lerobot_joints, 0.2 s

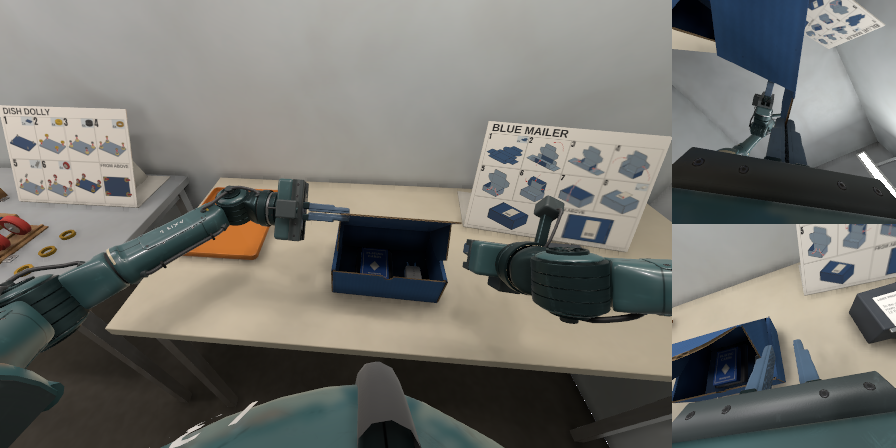R joints 105 57 -124 135 -155 67 102, 471 -209 172, 78 1 -62, -1 -100 -4, 27. L joints 46 43 -54 92 -33 52 46, 476 49 226, 0 -100 1, 67 1 74, 2. Torso joints 399. Base. Camera 112 12 533, 73 10 -67, 14 -99 0
{"right_j1.pos": 105.1, "right_j2.pos": 57.1, "right_j3.pos": -124.0, "right_j4.pos": 135.3, "right_j5.pos": -155.3, "right_j6.pos": 67.0, "right_j7.pos": 101.6, "right_grip.pos": 25, "left_j1.pos": 45.7, "left_j2.pos": 42.9, "left_j3.pos": -53.6, "left_j4.pos": 92.1, "left_j5.pos": -32.8, "left_j6.pos": 52.1, "left_j7.pos": 46.0, "left_grip.pos": 2, "t1.pos": 398.7, "forward.pos": 0.0, "left.pos": 0.0, "turn_left.pos": 0.0}

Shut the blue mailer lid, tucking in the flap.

{"right_j1.pos": 111.1, "right_j2.pos": 59.9, "right_j3.pos": -123.5, "right_j4.pos": 133.1, "right_j5.pos": -142.9, "right_j6.pos": 59.3, "right_j7.pos": 85.0, "right_grip.pos": 61, "left_j1.pos": 41.0, "left_j2.pos": 41.6, "left_j3.pos": -49.2, "left_j4.pos": 92.6, "left_j5.pos": -37.3, "left_j6.pos": 53.6, "left_j7.pos": 26.6, "left_grip.pos": 0, "t1.pos": 398.6, "forward.pos": 0.1, "left.pos": 0.0, "turn_left.pos": 0.0}
